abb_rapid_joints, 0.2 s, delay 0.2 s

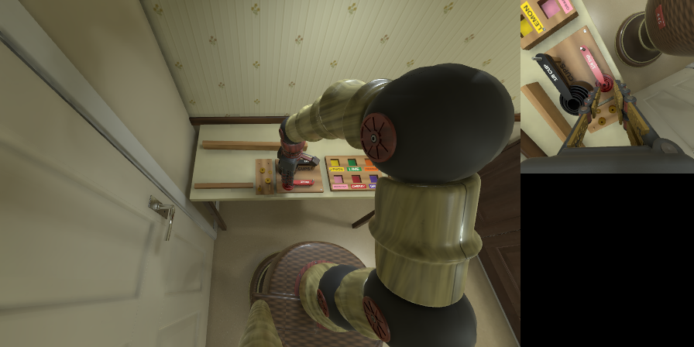R joints -19 -1 36 111 -6 37 -46, 427 117 111, -3 -8 -100, -94 35 0, 28. Torso joints 255. Camera 39 199 866, 46 4 -89, 10 -100 0
MoveAbsJ [-18.8,-0.8,35.9,111.0,-6.5,37.1,-45.6], vmax, fine, tool0;
g_MoveTo 28.3;
Set_torso [254.6];

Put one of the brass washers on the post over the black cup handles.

MoveAbsJ [-24.8,-0.3,36.2,109.7,-1.6,37.0,-13.6], vmax, fine, tool0;
